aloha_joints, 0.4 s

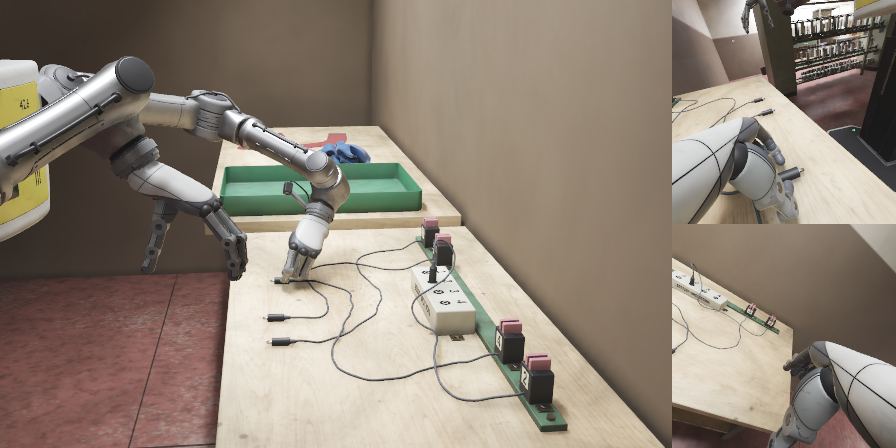R joints 54 72 -32 129 -116 91 -118, 510 -234 250, 0 0 -100, 100 0 0, 104, tips 9 -10 133, 25 112 135, 7 113 135, -11 113 131. L joints 48 68 -61 89 126 -73 -57, 512 343 13, -42 -6 -91, -14 99 0, 13, tips 16 -30 122, 18 -72 123, 7 -47 80, -11 -43 71. Torso joints 691. Base. Camera 832 -1175 599, -13 95 -29, 99 13 0
[0.838, 1.187, -1.073, 1.554, 2.191, -1.269, -0.990, 0.12, 0.016, -0.030, 0.122, 0.018, -0.072, 0.123, 0.007, -0.047, 0.080, -0.011, -0.043, 0.071, 0.947, 1.249, -0.561, 2.248, -2.018, 1.595, -2.065, 1.00, 0.009, -0.010, 0.133, 0.025, 0.112, 0.135, 0.007, 0.113, 0.135, -0.011, 0.113, 0.131, 0.691, 0.000, 0.000, 0.000]

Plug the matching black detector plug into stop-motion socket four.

[0.821, 1.173, -1.074, 1.545, 2.179, -1.260, -1.001, 0.03, 0.018, -0.037, 0.122, 0.019, -0.065, 0.124, 0.007, -0.047, 0.080, -0.011, -0.043, 0.071, 0.948, 1.248, -0.561, 2.247, -2.018, 1.595, -2.065, 1.00, 0.009, -0.010, 0.133, 0.025, 0.112, 0.135, 0.007, 0.113, 0.135, -0.011, 0.113, 0.131, 0.690, 0.000, 0.000, 0.000]
